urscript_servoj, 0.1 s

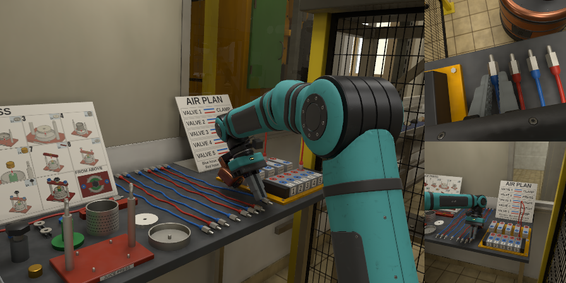R joints 36 20 87 -16 104 -28, 573 -445 32, -57 7 -82, 12 99 0, 11. Base. Camera 99 385 402, 61 -76 -22, -78 -63 4
servoj([0.6250, 0.3471, 1.5136, -0.2871, 1.8123, -0.4933])
rq_move(229)
set_base([0.000, 0.000, 0.0000])

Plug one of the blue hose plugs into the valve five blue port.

servoj([0.6533, 0.2788, 1.5018, -0.2390, 1.7699, -0.5278])
rq_move(255)
